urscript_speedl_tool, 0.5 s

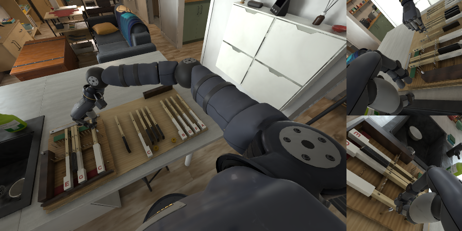R -347 459 306, -3 100 -1, -87 -3 -49, 0, tips 14 41 124, 23 49 125, 6 51 125, -10 40 61, -21 40 55. L -627 367 73, 17 96 24, -55 29 -78, 14, tips 15 -32 124, 23 -61 125, 6 -61 125, -10 -40 66, -21 -39 59. Base. Camera 1499, 0 79 62, 100 0 0

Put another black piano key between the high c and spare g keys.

speedl(in_tool([0.007, -0.135, 0.095, 0.00, 0.00, -0.03]), a=5) # right
rq_move(221) # right
set_thumb([0.001, -0.024, 0.002]) # right
set_index([0.003, 0.025, 0.002]) # right
set_middle([0.000, 0.023, 0.001]) # right
set_ring([0.000, 0.000, 0.006]) # right
set_little([-0.001, 0.000, 0.004]) # right
speedl(in_tool([0.000, 0.000, 0.000, 0.00, 0.00, 0.00]), a=5) # left
rq_move(218) # left
set_thumb([0.000, 0.000, 0.000]) # left
set_index([0.000, 0.000, 0.000]) # left
set_middle([0.000, 0.000, 0.000]) # left
set_ring([0.000, 0.000, 0.000]) # left
set_little([0.000, 0.000, 0.000]) # left
set_base([0.000, 0.000, 0.000])
